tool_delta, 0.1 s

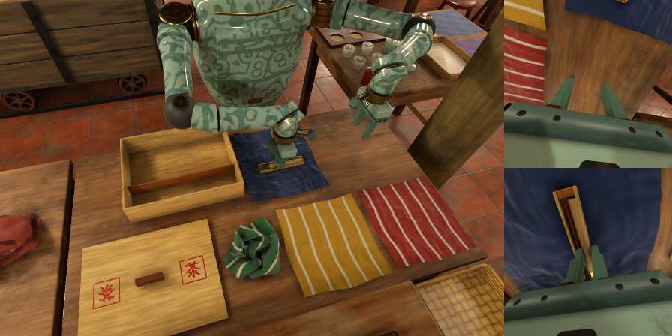R 114 780 610, -1 100 -1, 28 -1 -96, 14. L 358 650 650, -1 100 0, -28 0 96, 46. Base. Camera 813, 2 80 60, 100 -3 0

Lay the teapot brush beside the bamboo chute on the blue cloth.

R500500500500500500495 L500500500 B500500500
